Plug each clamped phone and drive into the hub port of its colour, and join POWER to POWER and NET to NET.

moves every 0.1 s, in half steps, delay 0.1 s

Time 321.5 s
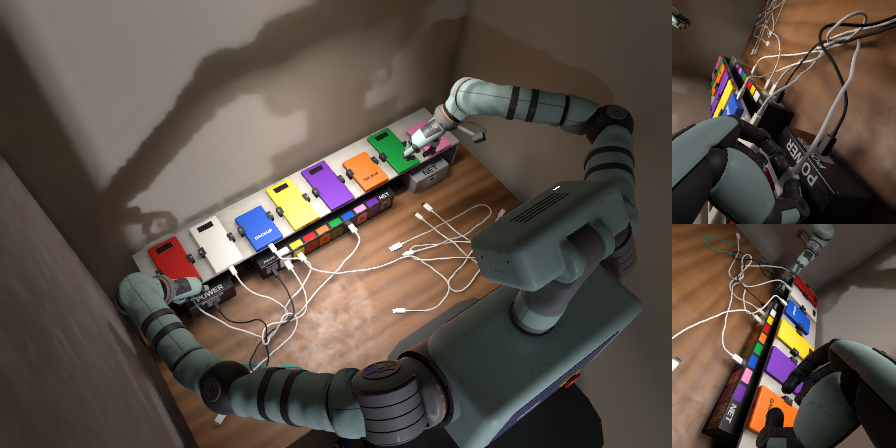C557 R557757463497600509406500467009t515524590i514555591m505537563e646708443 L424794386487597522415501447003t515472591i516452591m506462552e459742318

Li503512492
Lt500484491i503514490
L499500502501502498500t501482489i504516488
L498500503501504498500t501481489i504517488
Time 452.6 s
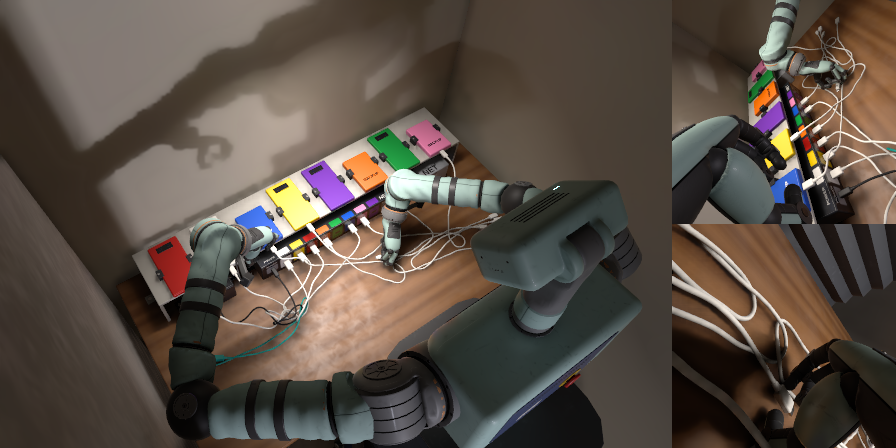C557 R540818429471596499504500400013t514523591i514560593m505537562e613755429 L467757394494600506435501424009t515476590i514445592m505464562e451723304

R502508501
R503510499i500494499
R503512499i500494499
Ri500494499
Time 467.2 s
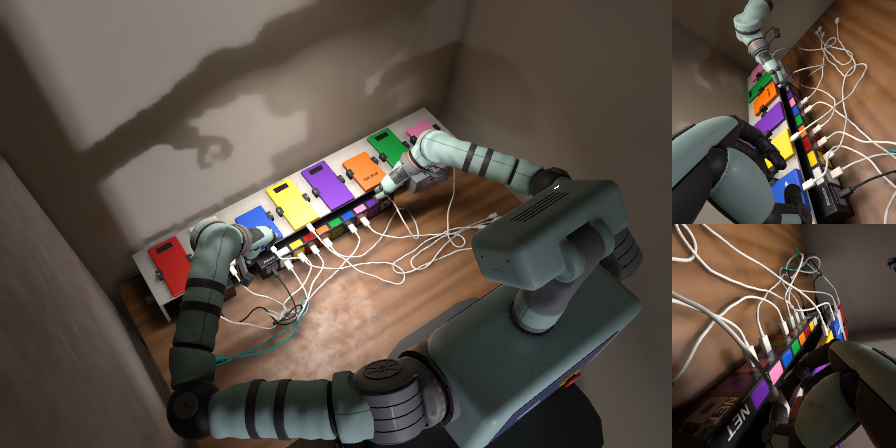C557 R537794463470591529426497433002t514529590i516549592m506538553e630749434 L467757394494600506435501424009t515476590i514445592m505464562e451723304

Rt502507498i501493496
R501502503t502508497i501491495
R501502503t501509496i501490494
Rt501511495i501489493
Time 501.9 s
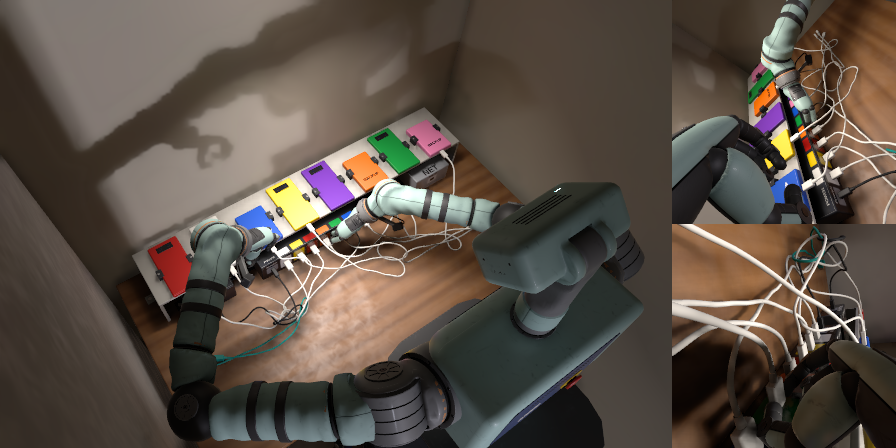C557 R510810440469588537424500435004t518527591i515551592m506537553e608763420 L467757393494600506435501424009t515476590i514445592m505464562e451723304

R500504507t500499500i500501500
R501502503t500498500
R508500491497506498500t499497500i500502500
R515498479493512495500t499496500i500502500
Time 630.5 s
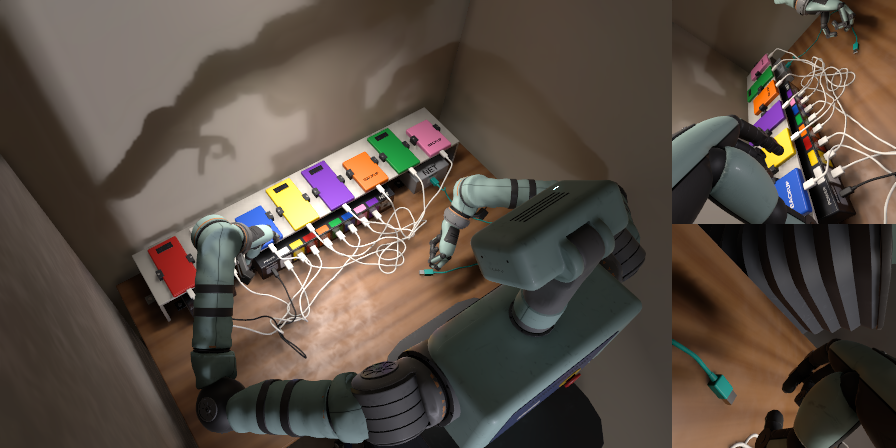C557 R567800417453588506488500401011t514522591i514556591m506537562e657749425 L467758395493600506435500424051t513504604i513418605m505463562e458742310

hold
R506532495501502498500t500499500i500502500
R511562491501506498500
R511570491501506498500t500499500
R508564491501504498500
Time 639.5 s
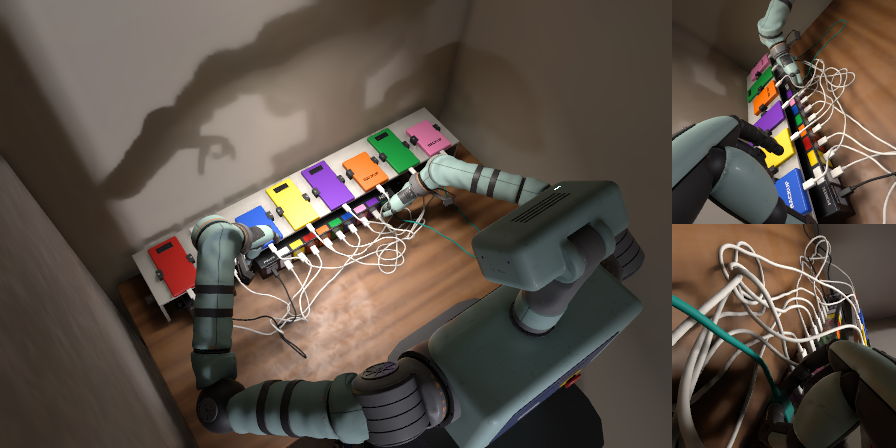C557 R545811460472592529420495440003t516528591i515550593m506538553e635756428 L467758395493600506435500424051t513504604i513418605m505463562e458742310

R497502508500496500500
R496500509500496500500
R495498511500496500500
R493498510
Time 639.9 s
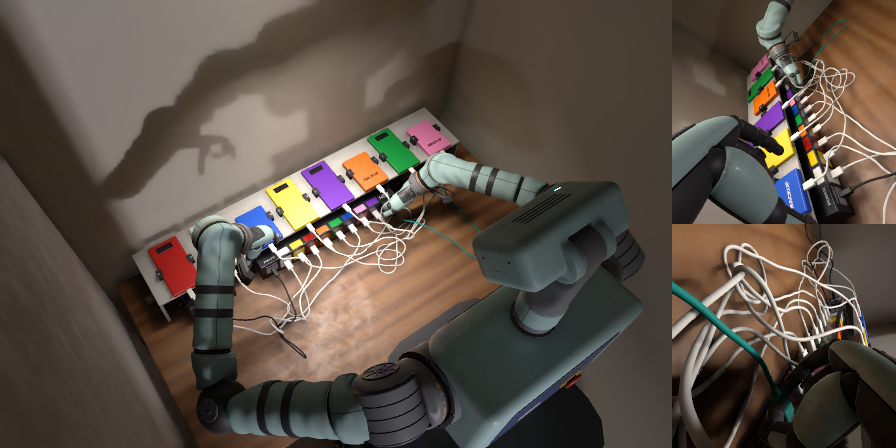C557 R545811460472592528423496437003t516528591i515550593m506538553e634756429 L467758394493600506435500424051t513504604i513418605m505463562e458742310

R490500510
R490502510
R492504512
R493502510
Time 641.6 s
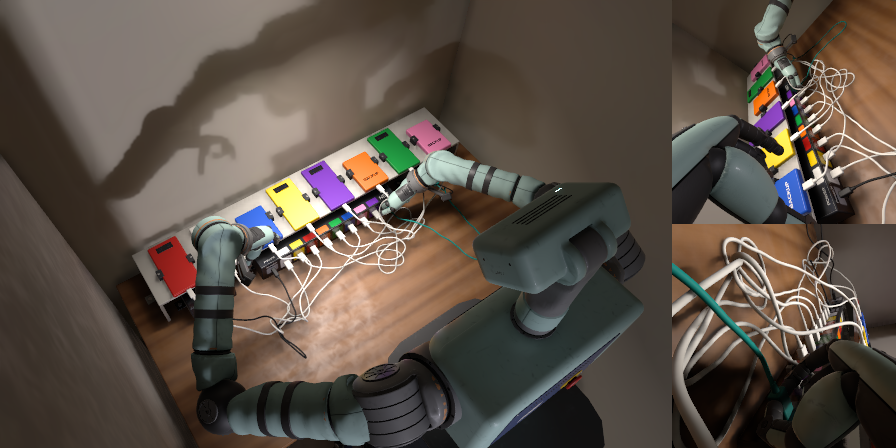C557 R544811462471591528424496436003t518529591i515551593m506538553e631756429 L467757394493600506435500424051t513504604i513418605m505463562e458742310

R500500507t499515491i503485490m500499504
R501500506t497501498i500498497m500499507
R502500501t497496500i499504499m499500507
R503498495504506498500t497495500m499500505
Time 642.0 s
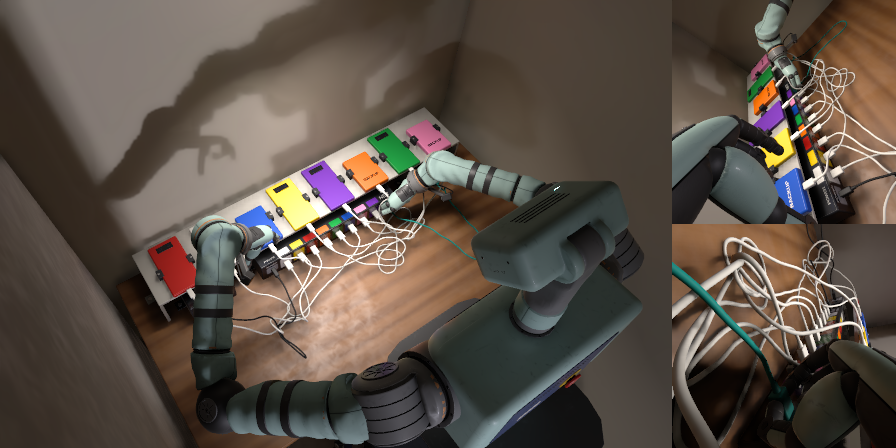C557 R544811462471591528423496436003t517529590i515551592m506537558e632756429 L467758395493600506435500424051t513504604i513418605m505463562e458742310

R506500487511512498500t497495500i499503499m500500502
R510504482512514501500t499498500i500502500m500500502
R508504481509512504500i500502500
R503504488505506503500
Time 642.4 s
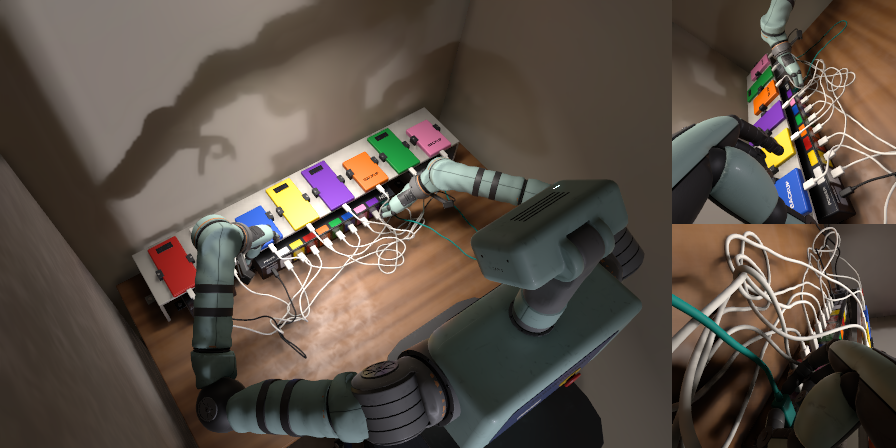C557 R545811460474589537418500442008t514524590i515554591m505537561e637756428 L467758395493600506435500424051t513504604i513418605m505463562e458742310

Rm500500501
hold
hold
R499502497t500505500i500497501
R501502496
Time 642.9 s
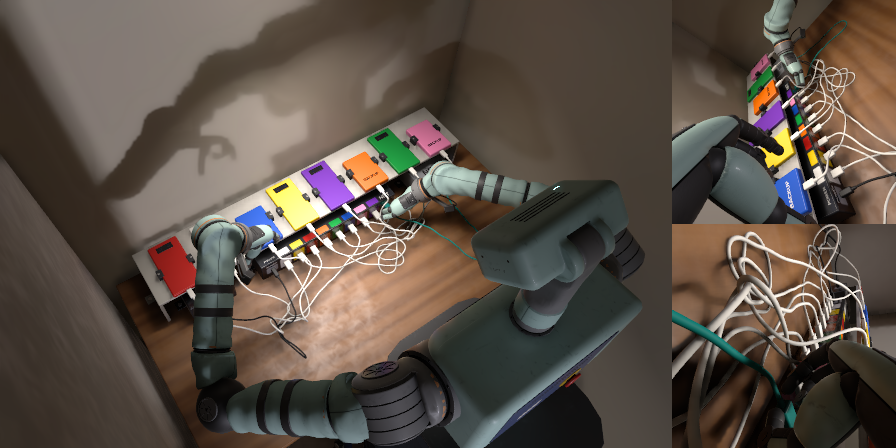C557 R545811459473588539417500444008t514524591i515554591m505537562e639757427 L467758395493600506435500424051t513504604i513418605m505463562e458742310

R499502497i500496501
R499502502t500498500i500495500
R498500503i501495500
R497500505i500499499
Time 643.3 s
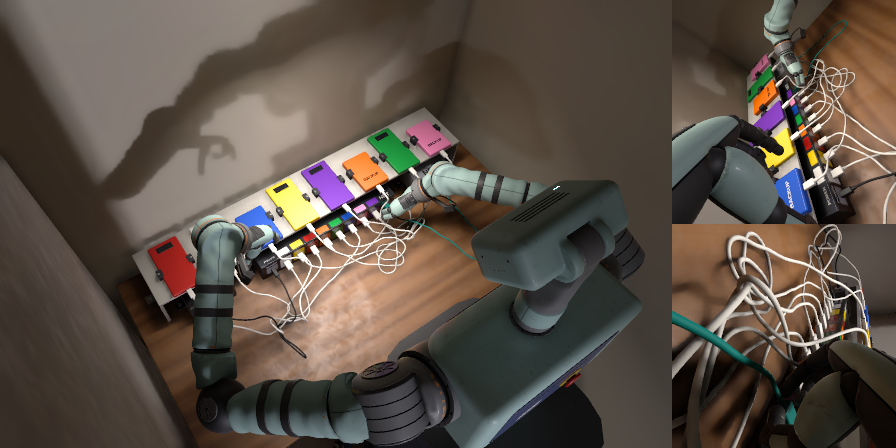C557 R545811459473588539418500443004t514527591i515550592m505537562e639757427 L467758395493600506435500424051t513504604i513418605m505463562e458742310

R497502505t501507497i502493496m500500499
R498502506t502515493i503487492m500500497
R497500508t502520490i503483489
R496500509m500500497
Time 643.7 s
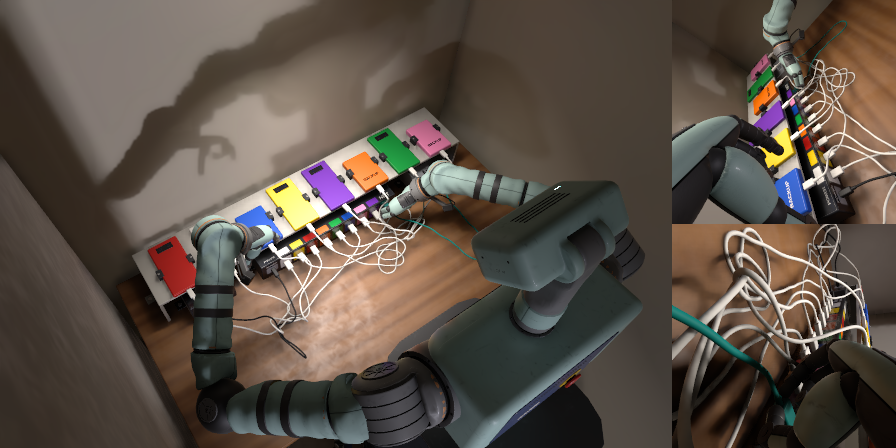C557 R544811460473588539418500443004t515526590i515549592m505537560e638757427 L467758395493600506435500424051t513504604i513418605m505463562e458742310

R495500511m500500497
R494502513i503482488
Rm500500497
hold
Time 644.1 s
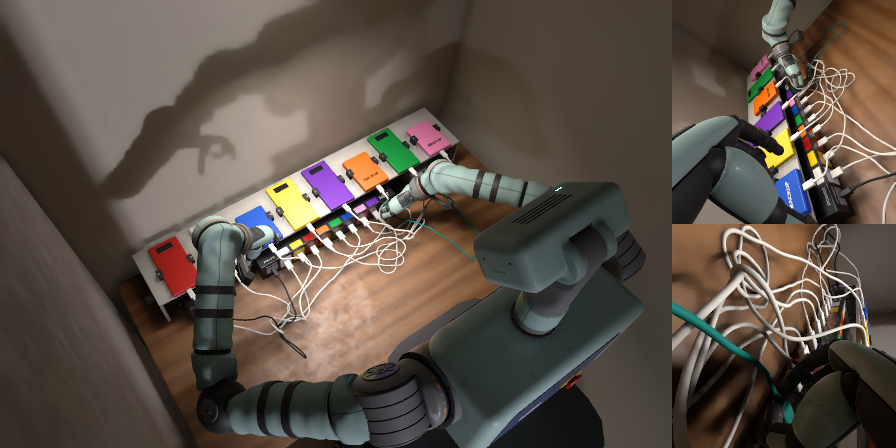C557 R544811460473588539418500443003t517527591i516549592m505537557e637757427 L467757394493600506435500424051t513504604i513418605m505463562e458742310

hold
R497502508t500517491i502484490m500500499
R499502504t499509495i501492495m500500502
R501502503t498500499i500502499m500500505
R502502501t497497500i499506500m500500505
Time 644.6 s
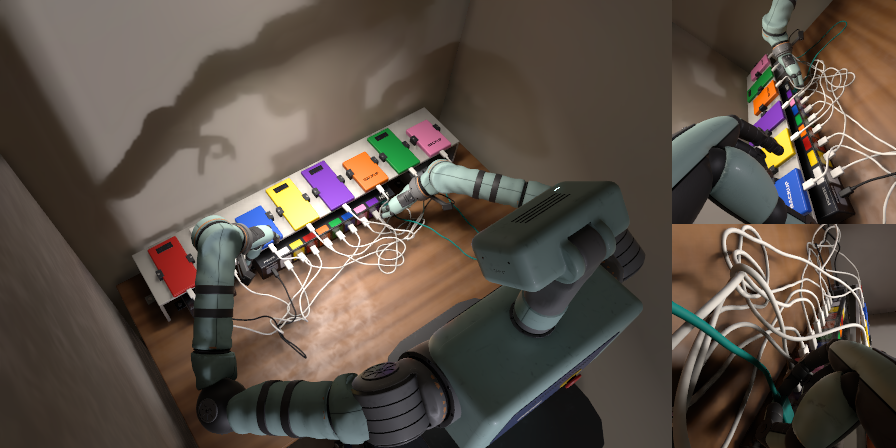C557 R544811460473588539418500443003t517527590i516549592m505537556e637757427 L467758395493600506435500424051t513504604i513418605m505463562e458742310

R503498499t497496500i499507500m500500505
R502496497t497496500i498507500
R503490492t499498500i498505500
R506484492i498504500
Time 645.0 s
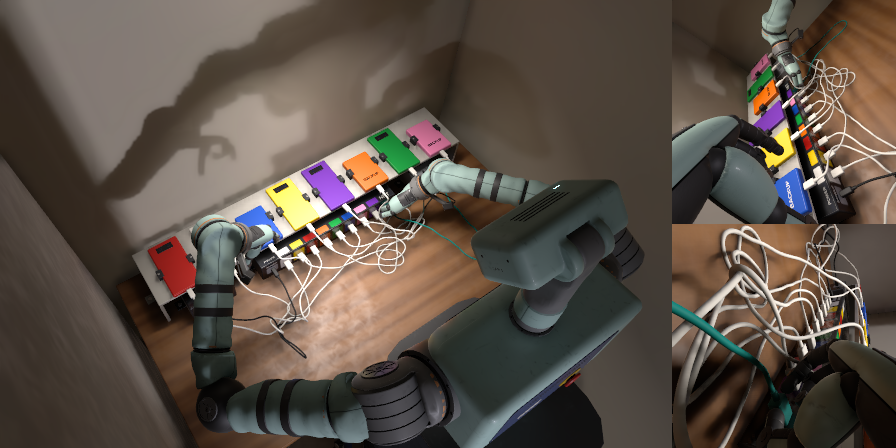C557 R545810460473588539418500443010t514523590i515556591m505536562e638756427 L467758395493600506435500424051t513504604i513418605m505463562e458742310

R511478491t501501500i499501500
R518472491i500498500
R530466491498502499500
R542458492497504498500
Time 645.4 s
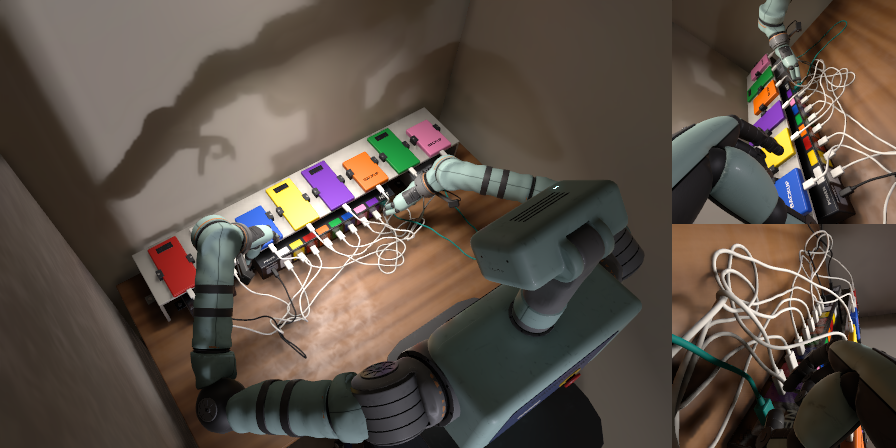C557 R548804458474588539417500444011t514523590i514557591m505536562e642754428 L467758395493600506435500424051t513504604i513418605m505463562e458742310

R547440491493506495500
R550424491487510494500
R536414493482514490500
R521408497477516487500
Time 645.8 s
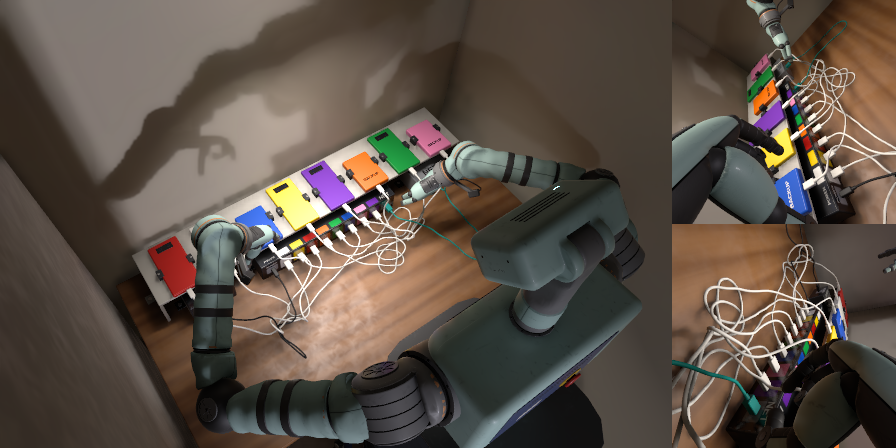C557 R558790456480592535414500449010t515524590i514556591m505536562e653745430 L467758395493600506435500424051t513504604i513418605m505463562e458742310

R509404504475516488500
R501404506473516489500
R498410506475516490500
R498422506478514490500
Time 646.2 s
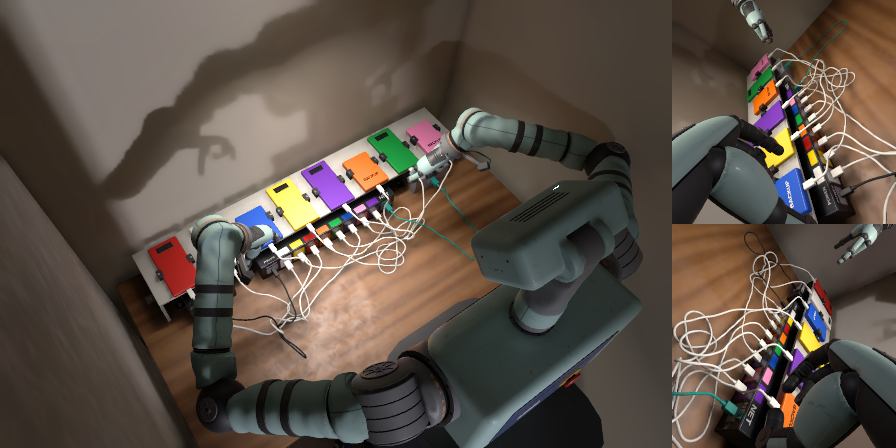C557 R560768457492598519408500461010t515524590i514556591m505536562e653730437 L467758395493600506435500424051t513504604i513418605m505463562e458742310

R499444504485510494500
R501468503491506496500
R500486500
hold
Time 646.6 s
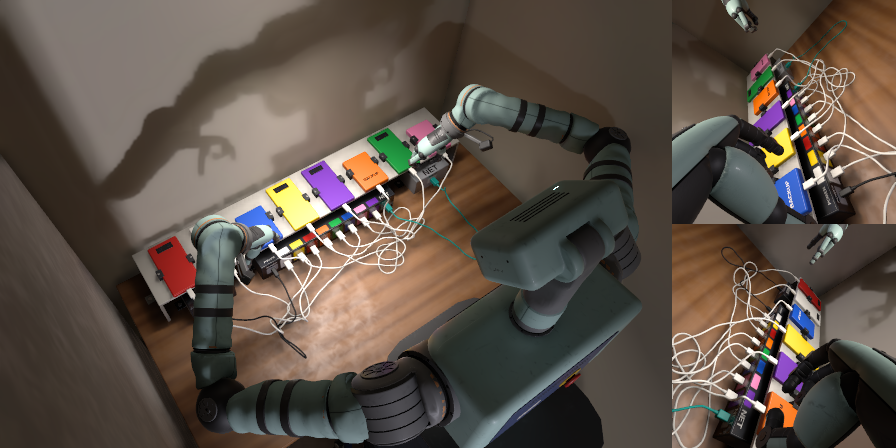C557 R560758458497600509406500467010t515524590i514556591m505536562e651721440 L467758395493600506435500424051t513504604i513418605m505463562e458742310

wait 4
R502502497
hold
hold
hold
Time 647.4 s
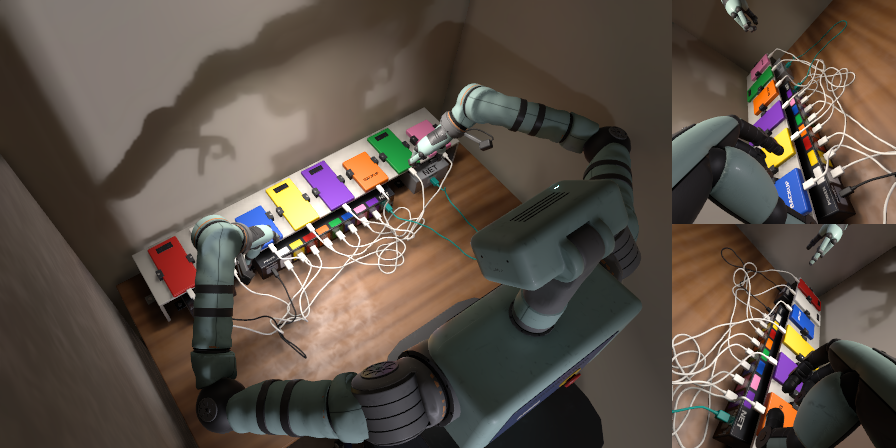C557 R560758457497600509406500467010t515524590i514556591m505536562e650721440 L467758395493600506435500424051t513504604i513418605m505463562e458742310

hold
hold
hold
hold
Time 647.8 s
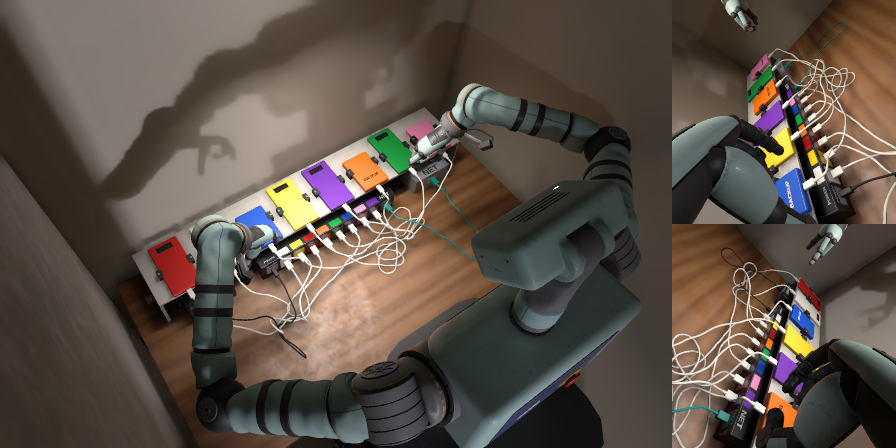C557 R560758457497600509406500467010t515524590i514556591m505536562e650721440 L467758395493600506435500424051t513504604i513418605m505463562e458742310

hold
hold
hold
hold
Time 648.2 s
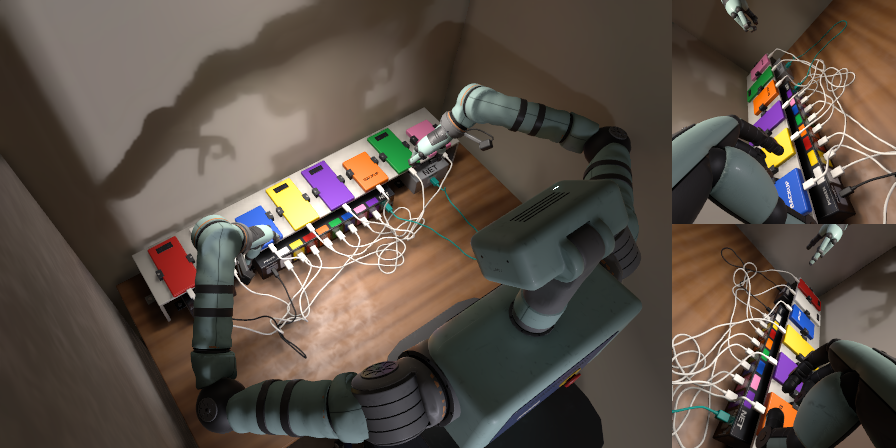C557 R560758457497600509406500467010t515524590i514556591m505536562e650721440 L467758395493600506435500424051t513504604i513418605m505463562e458742310

done
